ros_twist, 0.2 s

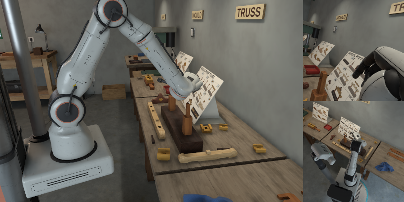R 672 211 212, 26 64 -73, 75 34 57, 51, tips 21 16 176, 22 116 178, 9 62 105, -14 57 94, -31 56 84. Base. Camera 56 -758 592, 37 86 -36, 91 -41 -2

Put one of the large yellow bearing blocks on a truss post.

twist: {linear: {x: 0.015, y: -0.062, z: -0.003}, angular: {x: -0.18, y: -0.51, z: 0.45}}
gripper: {position: 0.051}
thumb: {thumb_x: 0.000, thumb_y: 0.000, thumb_z: 0.000}
index: {index_x: 0.000, index_y: 0.000, index_z: 0.000}
middle: {middle_x: 0.000, middle_y: 0.000, middle_z: 0.000}
ring: {ring_x: 0.000, ring_y: 0.000, ring_z: 0.000}
little: {little_x: 0.000, little_y: 0.000, little_z: 0.000}
cmd_vel: {linear: {x: 0.000, y: 0.000}, angular: {z: 0.00}}
